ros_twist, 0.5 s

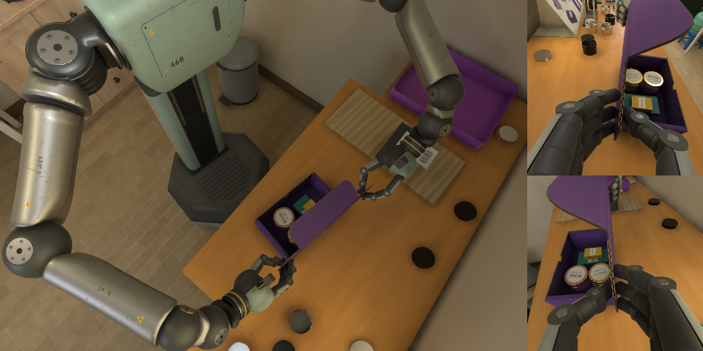R 613 -142 168, 2 84 -54, 100 -2 0, 0, tips 0 -9 144, 23 5 147, 0 6 146, -23 7 146. L 616 153 167, 4 -83 -55, -100 -6 1, 1, tips 0 14 145, 23 -3 146, 0 -5 146, -23 -4 147. Base. Camera 634 -226 957, -27 24 -93, 65 76 0

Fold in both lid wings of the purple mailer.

right_twist: {linear: {x: -0.021, y: 0.005, z: 0.001}, angular: {x: -0.01, y: -0.02, z: -0.55}}
right_gripper: {position: 0.001}
right_thumb: {thumb_x: 0.000, thumb_y: 0.000, thumb_z: 0.000}
right_index: {index_x: 0.000, index_y: 0.000, index_z: 0.000}
right_middle: {middle_x: 0.000, middle_y: 0.000, middle_z: 0.000}
right_ring: {ring_x: 0.000, ring_y: 0.000, ring_z: 0.000}
left_twist: {linear: {x: -0.028, y: -0.003, z: 0.000}, angular: {x: 0.00, y: -0.02, z: 0.69}}
left_gripper: {position: 0.000}
left_thumb: {thumb_x: 0.000, thumb_y: -0.030, thumb_z: -0.016}
left_index: {index_x: 0.000, index_y: 0.016, index_z: -0.008}
left_middle: {middle_x: 0.000, middle_y: 0.014, middle_z: -0.011}
left_ring: {ring_x: 0.000, ring_y: 0.021, ring_z: -0.010}
cmd_vel: {linear: {x: 0.000, y: 0.000}, angular: {z: 0.000}}
